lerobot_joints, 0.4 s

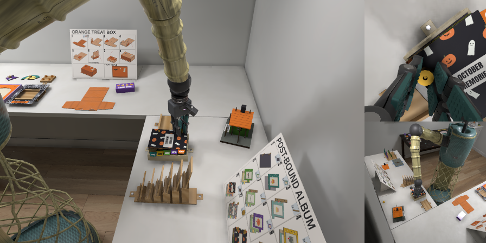R joints 123 28 10 105 125 28 133, 696 -345 936, 0 1 -100, -98 17 0, 20. Torso joints 811. Base. Camera 178 -928 1603, 52 58 -63, 73 -68 -1
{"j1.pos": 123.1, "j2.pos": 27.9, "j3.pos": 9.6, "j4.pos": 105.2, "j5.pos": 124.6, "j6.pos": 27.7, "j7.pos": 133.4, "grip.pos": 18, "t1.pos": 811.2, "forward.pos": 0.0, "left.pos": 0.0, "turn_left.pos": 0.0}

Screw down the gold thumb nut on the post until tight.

{"j1.pos": 123.2, "j2.pos": 27.4, "j3.pos": 9.3, "j4.pos": 105.2, "j5.pos": 124.7, "j6.pos": 27.5, "j7.pos": 134.3, "grip.pos": 29, "t1.pos": 811.1, "forward.pos": 0.0, "left.pos": 0.0, "turn_left.pos": 0.0}
